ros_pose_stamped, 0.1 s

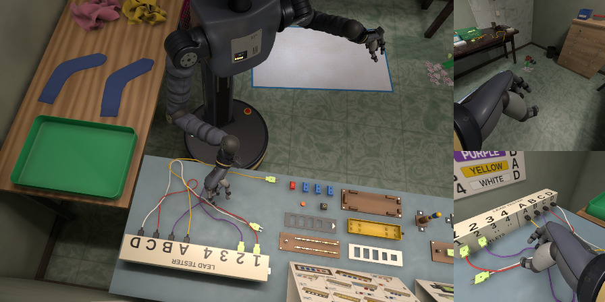R 520 -298 113, 64 1 -77, 2 -100 1, 22, tips 15 21 124, 15 73 125, 6 44 74, -10 40 65, -21 39 59. L 287 558 247, 57 25 -78, 40 -92 0, 21, tips 15 -22 124, 16 -73 126, 7 -43 74, -10 -41 66, -22 -39 60. Base. Camera 825 -459 1383, -35 20 -92, 45 89 2
right_pose: {position: {x: 0.5201, y: -0.2979, z: 0.1127}, orientation: {x: -0.940, y: -0.011, z: -0.340, w: 0.001}}
right_gripper: {position: 0.0224}
right_thumb: {thumb_x: 0.0149, thumb_y: 0.0209, thumb_z: 0.1244}
right_index: {index_x: 0.0154, index_y: 0.0730, index_z: 0.1252}
right_middle: {middle_x: 0.0063, middle_y: 0.0435, middle_z: 0.0742}
right_ring: {ring_x: -0.0095, ring_y: 0.0403, ring_z: 0.0654}
right_little: {little_x: -0.0209, little_y: 0.0390, little_z: 0.0595}
left_pose: {position: {x: 0.2866, y: 0.5579, z: 0.2466}, orientation: {x: -0.925, y: -0.192, z: -0.322, w: 0.068}}
left_gripper: {position: 0.0210}
left_thumb: {thumb_x: 0.0153, thumb_y: -0.0218, thumb_z: 0.1240}
left_index: {index_x: 0.0156, index_y: -0.0725, index_z: 0.1256}
left_middle: {middle_x: 0.0065, middle_y: -0.0431, middle_z: 0.0739}
left_ring: {ring_x: -0.0098, ring_y: -0.0407, ring_z: 0.0657}
left_little: {little_x: -0.0216, little_y: -0.0392, little_z: 0.0595}
base: {forward: 0.0000, left: 0.0000, turn_left: 0.000}

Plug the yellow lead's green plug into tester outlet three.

right_pose: {position: {x: 0.5112, y: -0.2598, z: 0.1117}, orientation: {x: -0.937, y: -0.083, z: -0.339, w: 0.032}}
right_gripper: {position: 0.0222}
right_thumb: {thumb_x: 0.0150, thumb_y: 0.0202, thumb_z: 0.1243}
right_index: {index_x: 0.0154, index_y: 0.0734, index_z: 0.1254}
right_middle: {middle_x: 0.0063, middle_y: 0.0436, middle_z: 0.0743}
right_ring: {ring_x: -0.0095, ring_y: 0.0401, ring_z: 0.0649}
right_little: {little_x: -0.0208, little_y: 0.0395, little_z: 0.0594}
left_pose: {position: {x: 0.2866, y: 0.5580, z: 0.2464}, orientation: {x: -0.925, y: -0.192, z: -0.322, w: 0.068}}
left_gripper: {position: 0.0215}
left_thumb: {thumb_x: 0.0156, thumb_y: -0.0221, thumb_z: 0.1248}
left_index: {index_x: 0.0155, index_y: -0.0724, index_z: 0.1256}
left_middle: {middle_x: 0.0065, middle_y: -0.0431, middle_z: 0.0740}
left_ring: {ring_x: -0.0098, ring_y: -0.0407, ring_z: 0.0658}
left_little: {little_x: -0.0214, little_y: -0.0393, little_z: 0.0596}
base: {forward: 0.0002, left: 0.0000, turn_left: 0.001}
